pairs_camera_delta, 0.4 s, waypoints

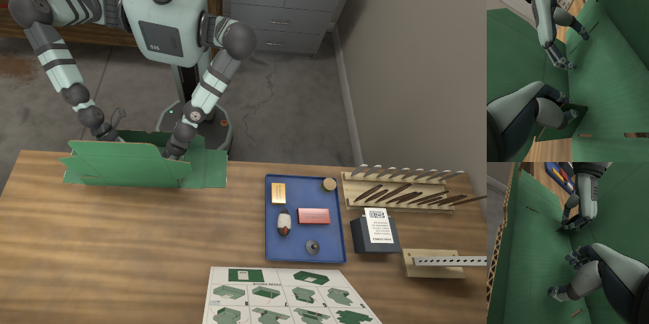R -393 -6 886, -3 44 90, 70 65 -29, 59, tips 12 6 105, 18 77 105, 3 78 106, -10 75 102. L -267 33 877, 0 57 82, 86 -42 29, 0, tips 14 -33 102, 17 -42 105, 3 -41 103, -10 -40 101. Base. Camera 1687, 7 -41 -91

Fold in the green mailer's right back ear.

R: position x=-89 y=-5 z=-17 rotation rx=-2.8 ry=+1.5 rz=-7.1 grip=-1 thumb thumb_x=+0 thumb_y=-1 thumb_z=+0 index index_x=+0 index_y=-2 index_z=+0 middle middle_x=+1 middle_y=-4 middle_z=-1 ring ring_x=+0 ring_y=+0 ring_z=+0 | L: position x=-1 y=+3 z=+11 rotation rx=+0.9 ry=+0.3 rz=+0.1 thumb thumb_x=+5 thumb_y=-34 thumb_z=-22 index index_x=-2 index_y=+22 index_z=-14 middle middle_x=+1 middle_y=+7 middle_z=-4 ring ring_x=+0 ring_y=+2 ring_z=-1 | base forward=+0 left=+0 turn_left=+0.0
